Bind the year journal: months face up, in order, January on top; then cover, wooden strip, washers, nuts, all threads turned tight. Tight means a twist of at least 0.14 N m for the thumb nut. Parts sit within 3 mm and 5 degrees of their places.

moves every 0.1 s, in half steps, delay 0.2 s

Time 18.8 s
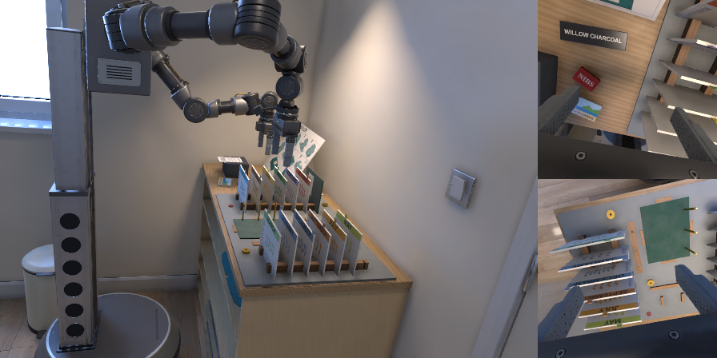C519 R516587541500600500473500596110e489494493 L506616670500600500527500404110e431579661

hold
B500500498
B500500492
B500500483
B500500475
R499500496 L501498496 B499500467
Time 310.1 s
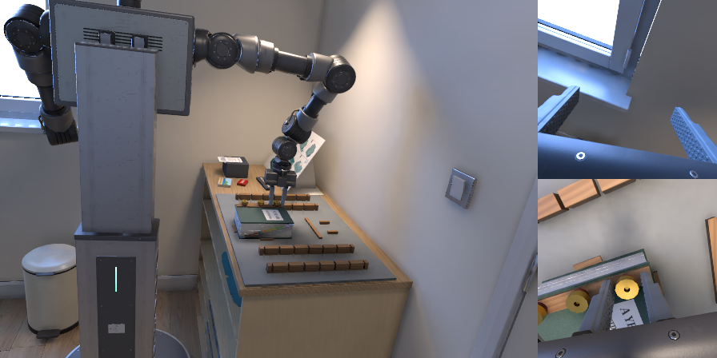C519 R522645590500600500598500522033e556521582 L292557668466549581592498540110e329596590

R500500500500476500500
hold
R500500500500500500500
hold
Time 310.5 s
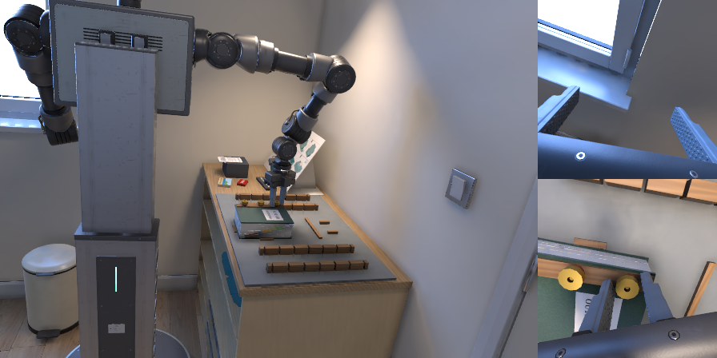C519 R522645590500600500581500559033e556521582 L292557668466549581592498540110e329596590

R498498501500500500467
R498498501500504500500
R500500500500516500500
R500500500500552500500
R500500500500590500500
R500500500500608500500
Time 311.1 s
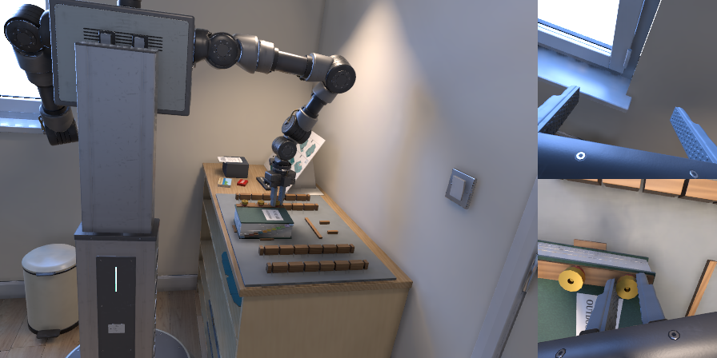C519 R522645590500600500584500555023e556521582 L292557668466549581592498540110e329596590

R500500500500612500500
R500500500500610500500
R500500500500612500500
R500500500500614500500
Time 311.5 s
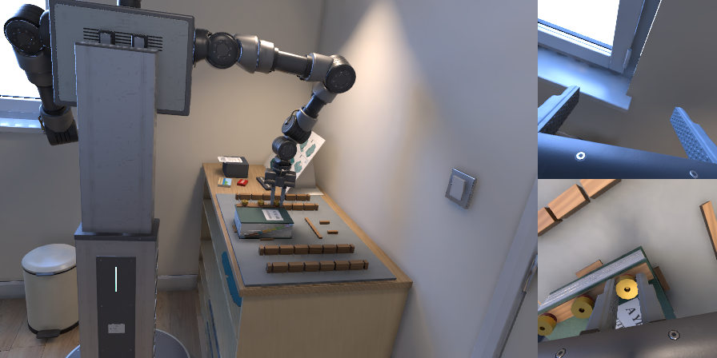C519 R522645590500600500599500485023e556521582 L292557668466549581592498540110e329596590

R500500500500610500500
R500500500500610500500
R500500500500612500500
R500500500500612500500
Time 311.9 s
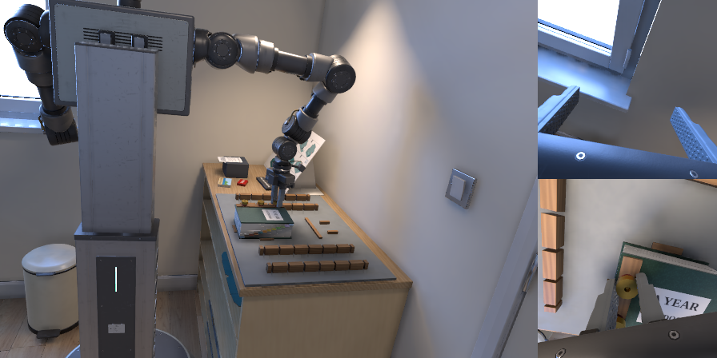C519 R522645590500600500555500417023e556521582 L292557668466549581592498540110e329596590

R500500500500612500500
R500500500500614500500
R500500500500616500500
R500500500500614500500
